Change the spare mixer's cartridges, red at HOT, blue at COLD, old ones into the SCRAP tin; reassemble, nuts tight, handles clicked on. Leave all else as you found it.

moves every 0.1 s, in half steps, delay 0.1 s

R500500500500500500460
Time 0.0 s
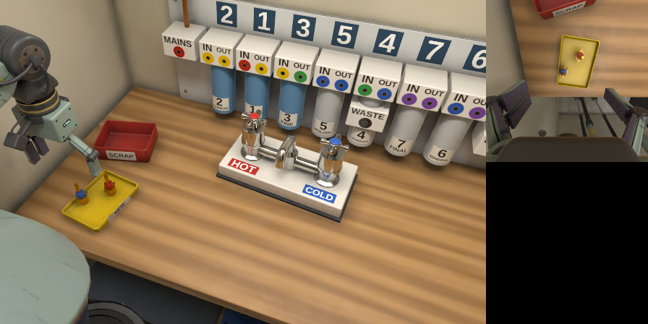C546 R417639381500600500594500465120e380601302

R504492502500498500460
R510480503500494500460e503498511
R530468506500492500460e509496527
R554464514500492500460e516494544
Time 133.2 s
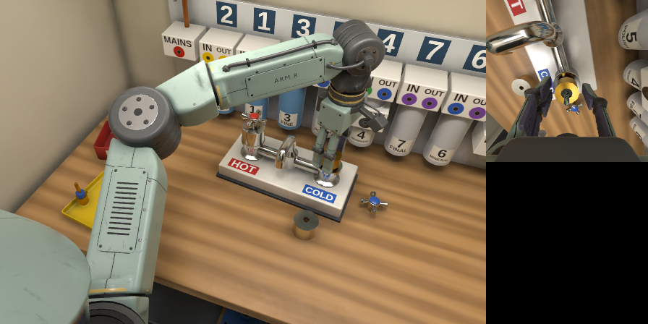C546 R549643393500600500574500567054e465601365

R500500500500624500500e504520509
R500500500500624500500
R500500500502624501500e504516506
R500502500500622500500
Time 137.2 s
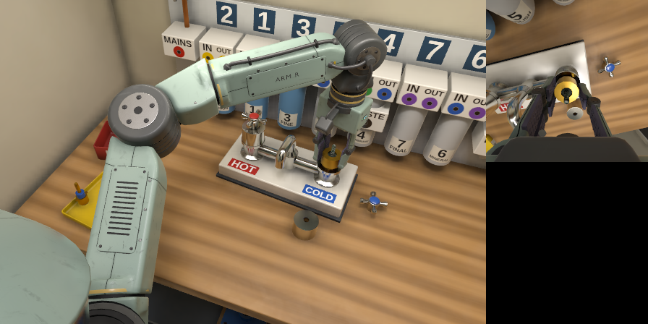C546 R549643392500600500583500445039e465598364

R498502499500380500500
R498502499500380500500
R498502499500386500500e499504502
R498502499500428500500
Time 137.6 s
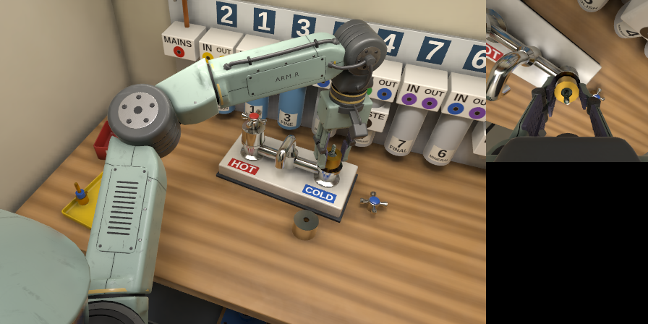C546 R549643392500600500596500526039e465598364

R498502499500470500500
hold
hold
R498502499500510500515
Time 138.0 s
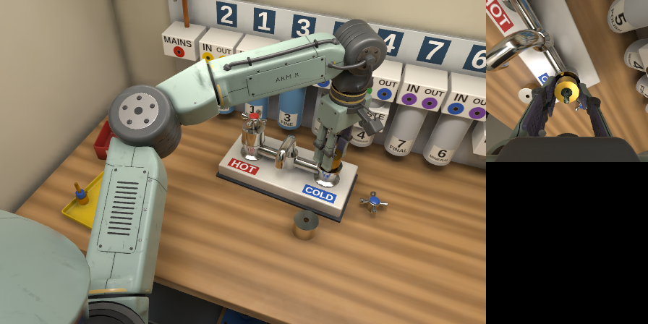C546 R549643392500600500583500556039e465599365

R498502499500526500500
R498502499500562500500
R500500500500596500500e503518508
R500500500500614500500
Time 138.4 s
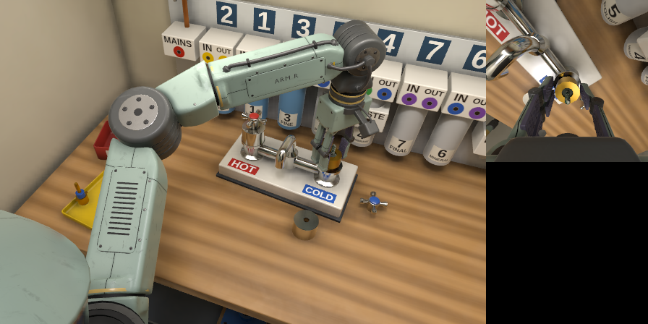C546 R549643392500600500593500538050e465601365

R501498498500618500500
R500500500500618500500e507518508
R502500501500618500500
R500500500500616500500e504512505
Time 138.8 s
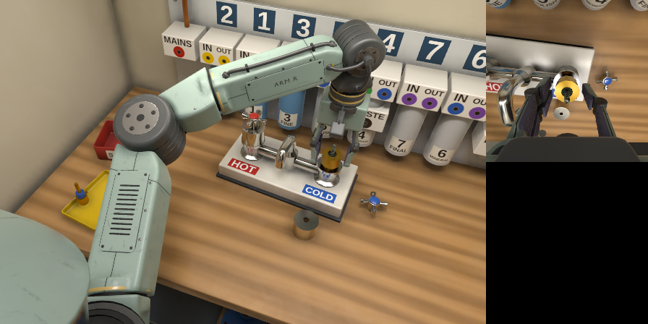C546 R549643392500600500590500456054e465605367

R500500500500616500500
R500500500500618500500
R500500500500618500500e504514505
R500500500502618501500e497488496
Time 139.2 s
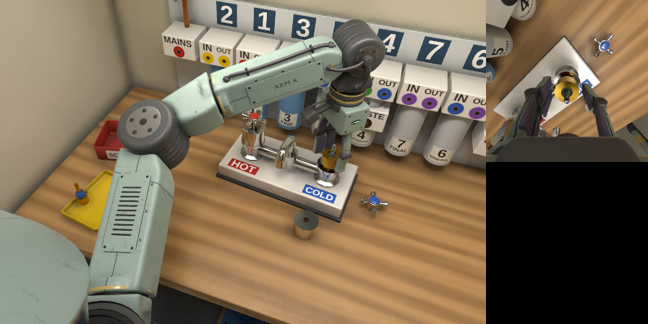C546 R549643392500600500527500404054e466609369

R500500500502618501500e497486496
R500500500500616500500
R500500500500618500500e504514505
R500502500500616500500e501492498
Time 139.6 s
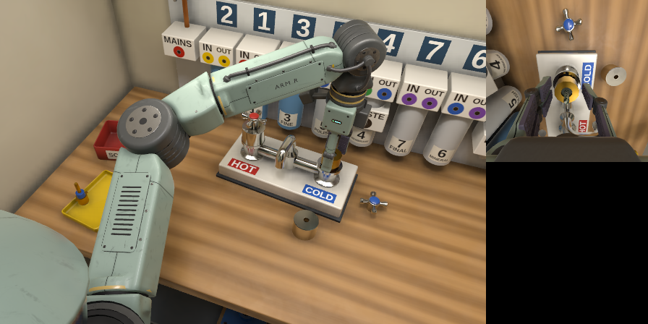C546 R549643392500600500445500416054e466609368

R501500498500618500500e497488496
R500498500500618500500
R500500500500614500460e503512504
R500502500500576500460
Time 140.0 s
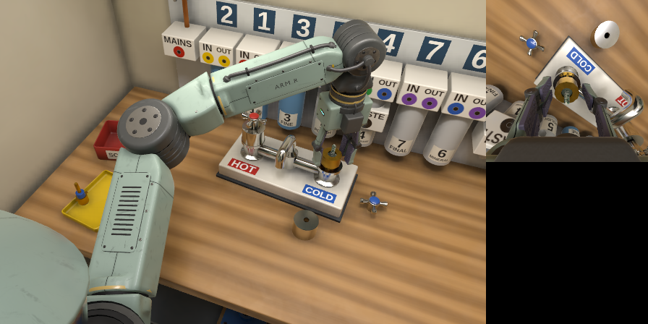C546 R549643392500600500401500486054e466609369

R500500500500530500460
R500500500500466500460
R500500500500412500460e497486496
R500500500500384500500
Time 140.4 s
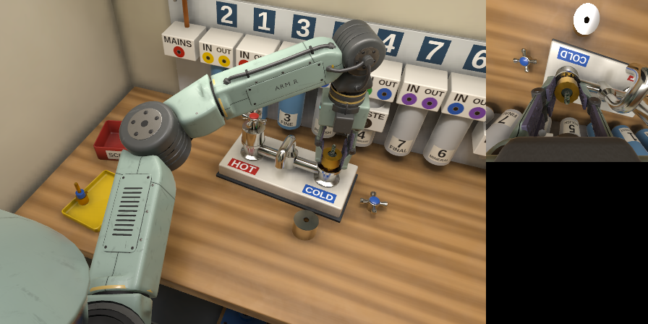C546 R549643392500600500400500510040e467610369

R500500500500382500500e496480494
R500500500500380500500
R500500500500380500500e497478492
R498500499500382500500
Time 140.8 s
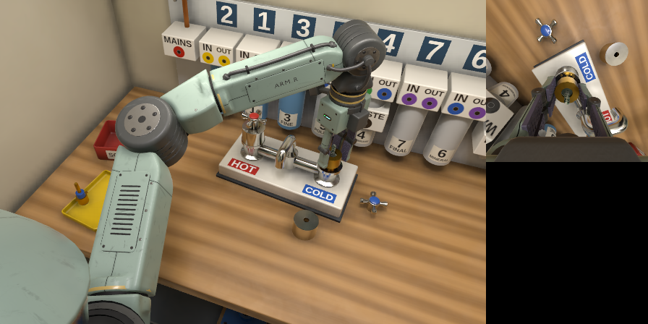C546 R549643392500600500427500432039e466606368

R498500499500380500500e497476492
R498500499500380500500
R498500499500380500500e500474491
R498500499499382502500
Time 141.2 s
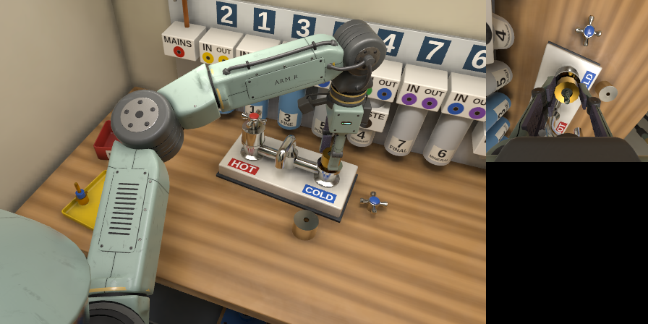C546 R549643392500600500504500400039e465602366

R498500499499380502500
R498500499500380500500e503496499
R498500499500380500500
R499500497500378500500
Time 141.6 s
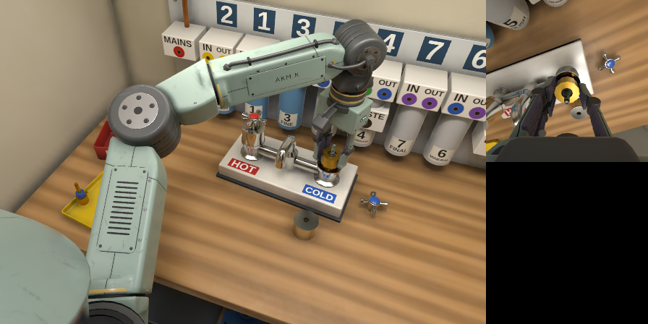C546 R549643392500600500578500437039e465599365

R499500497500380500500e499504502
R499500497498382499500
R499500497498382499500e499504502
R499500497500380500500
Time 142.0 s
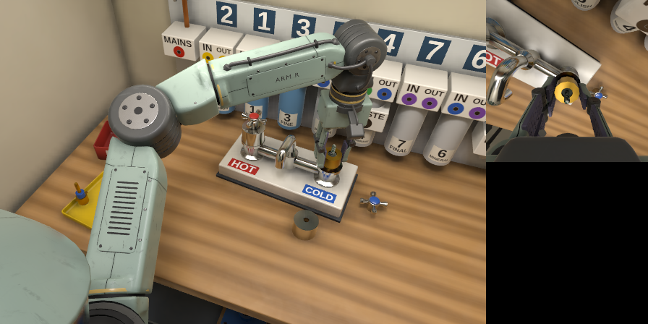C546 R549643393500600500598500518039e465598365

R499500497500380500500
R501500498500378500500e496508503
R501500498500388500500
R501500498500426500500
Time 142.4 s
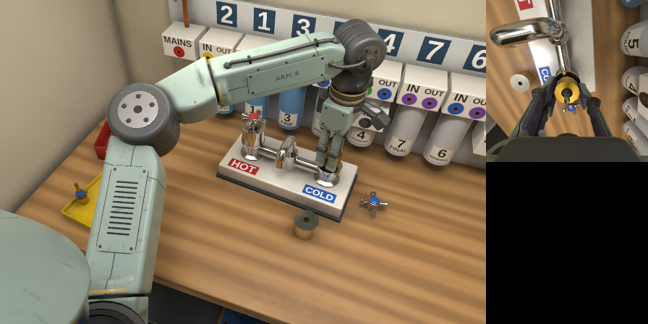C546 R549642392500600500550500586039e465598364

hold
hold
R501500498500500500500
hold
hold
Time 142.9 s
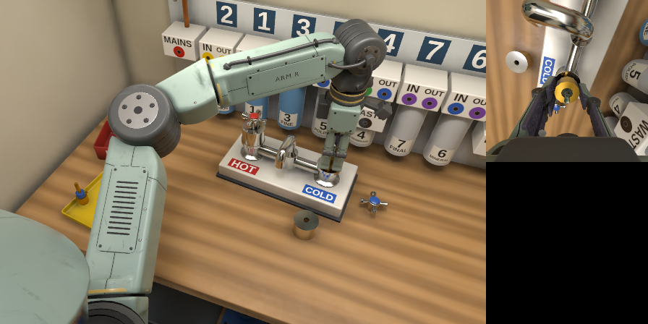C546 R549642392500600500520500598039e465598364

R501500498500518500515
R501500498500540500500
R500500500500576500500e500512504
R499500502500604500500
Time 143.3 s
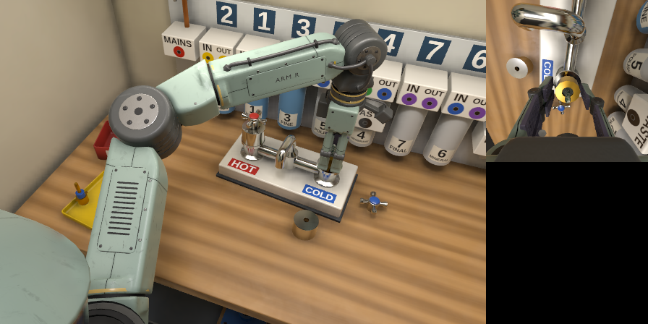C546 R549642392500600500538500592051e465599365

R499500502500620500500e503518508
R500502500500624500500
R500500500500624500500
R500500500500624500500e505518507
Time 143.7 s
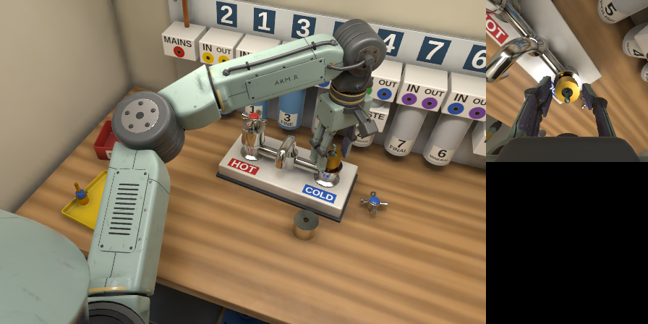C546 R549642392500600500598500521054e465605367

R500500500500626500500
R500500500500622500500e506514505
R500500500500626500500
R500500500500626500500e506516505
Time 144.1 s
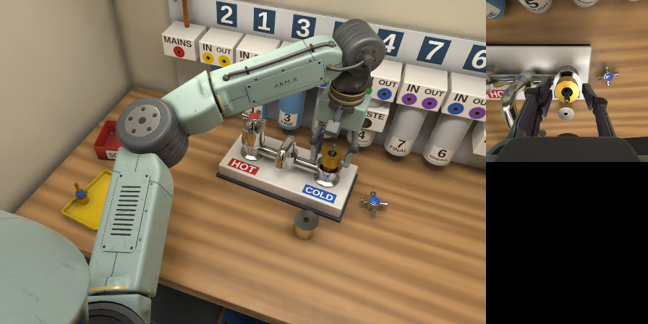C546 R549642392500600500584500446054e466607368

R500500500500626500500e498498499
R500502500500624500500e499490497
R500500500502624501500
R500500500502624501500e501510503
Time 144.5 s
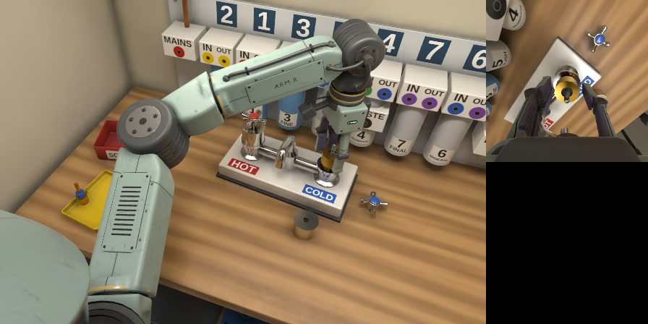C546 R549643392500600500510500401054e466608368

R501500498500626500500e499490497
R500500500500626500500e497488496
R500500500500626500500
R500500500500624500500e504514505
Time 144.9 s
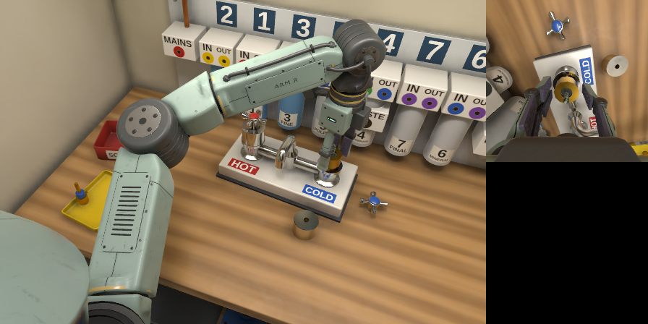C546 R549642392500600500428500430054e466608368

R500500500500624500500e501490498
R500500500500618500460e497488496
R500500500500586500460
R500500500500542500460
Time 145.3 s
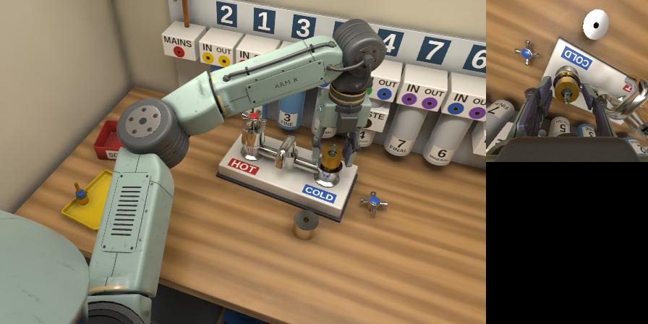C546 R549643392500600500401500513048e466608368

R500500500500472500460
R500500500500416500460e497486496
R500500500500386500500
R500500500500382500500e495478493
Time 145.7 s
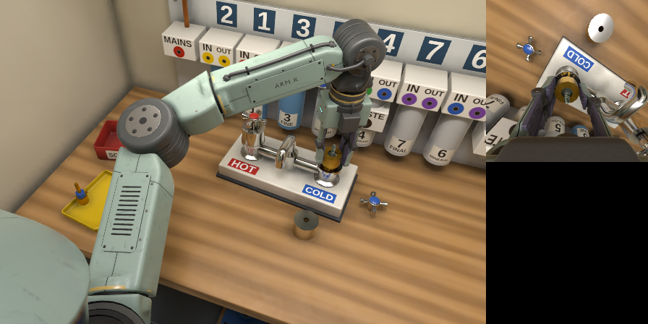C546 R549642392500600500402500480040e466608368

R500500500500378500500
R500500500500378500500e497478492
R498500499500380500500
R498500499500380500500e500474491
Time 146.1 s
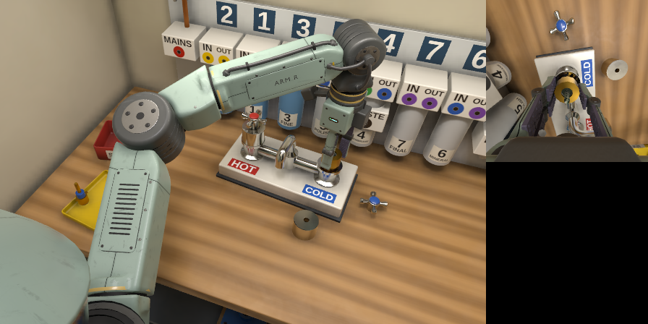C546 R549642392500600500453500412039e465603367

R498500499499382502500
R498500499499380502500e499474488
R498498499499380502500e502490496
R498494499500380500500
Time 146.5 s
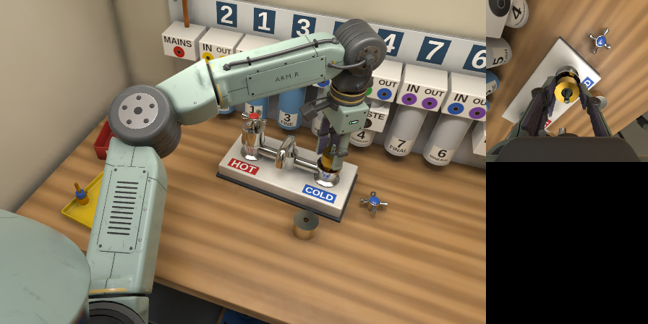C546 R549642392500600500536500407039e465599365

R498492499500382500500
R498490499500380500500e503498499
R498490499500380500500
R499490497500380500500
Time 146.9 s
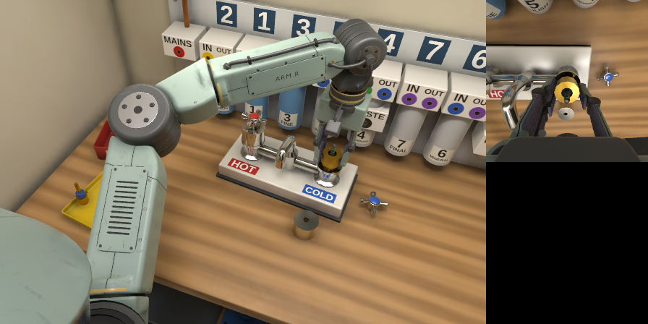C546 R549642392500600500594500466039e465598364

R499490497500380500500e503500499
R499490497500380500500e503498499
R499490497500380500500e502502501
R498490499500382500500e503498499
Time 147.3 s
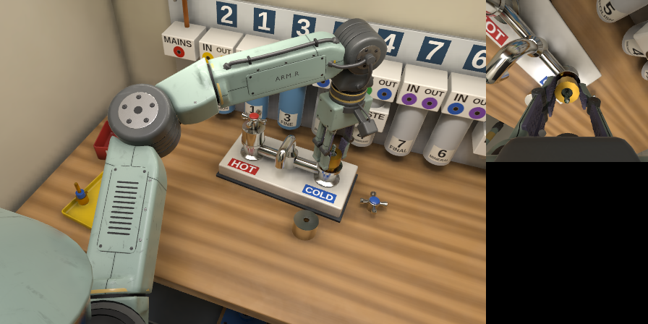C546 R549642392500600500587500549039e465598364

R500490500500382500500e503490495
R500496500500390500500e500482491
R500500500500428500500
hold
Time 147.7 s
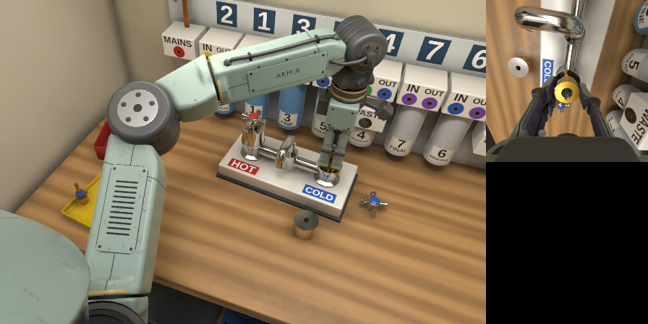C546 R549641392500600500525500597039e465596363

R500500500
R500500500500500500500
hold
R500498500500504500500
R501484498500526500500
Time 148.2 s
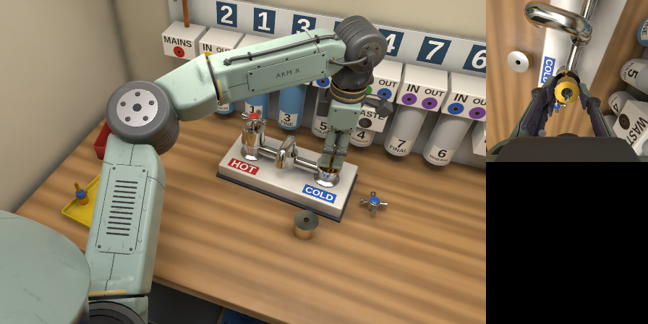C546 R549641392500600500520500598039e465595363

R501468498500550500500
R500448500500562500500e512490495
R500436500500566500500e516484490
R501444489500564500500e513486493
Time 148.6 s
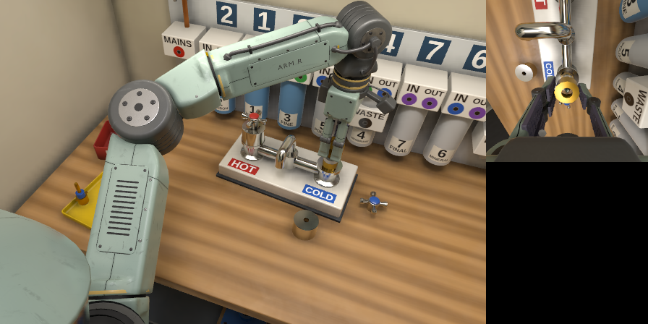C546 R549633392500600500553500585039e466595363

R505464473500564500500e506494496
R508488448500564500500e496500500
R509506426500564500500e489506503
R511528412500564500500e487514509
